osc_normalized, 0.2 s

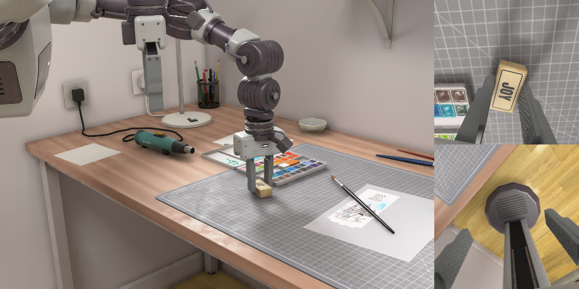R 309 -17 295, 0 0 -100, 0 -100 0, 104. L 546 171 15, 0 0 -100, -97 -23 0, 31. Camera 258 -948 511, 16 93 -32, 98 -18 -3

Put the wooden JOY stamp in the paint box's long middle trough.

[0.000, 0.000, 0.000, 0.000, 0.000, 0.000, -1.00, 0.000, 0.006, 0.074, -0.001, 0.001, -0.028, 0.48]
